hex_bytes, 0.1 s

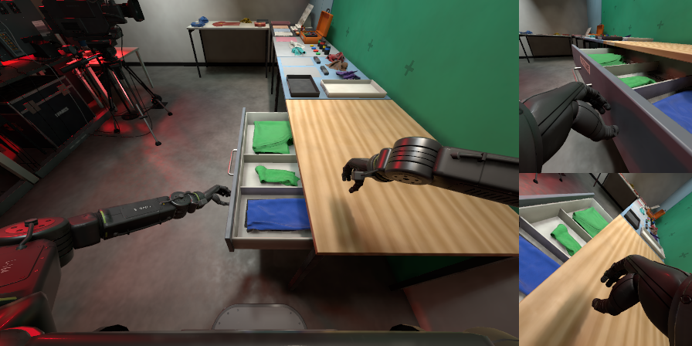R 262 396 314, 0 100 -3, 0 3 100, 31, tips 13 18 104, 18 61 105, 4 61 105, -11 61 102, -23 63 92. L -128 605 400, 70 71 1, -9 10 -99, 29, tips 13 -18 105, 18 -59 105, 3 -61 105, -11 -61 102, -23 -63 91. Base. Head 0 48. Camera 673, 0 74 67, 100 0 0

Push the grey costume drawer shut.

8008008008008008009E380080080080080080080080080080080080080080080085B7F285D8008008009A2800800800800800800800800800800800800800800800800800800800800
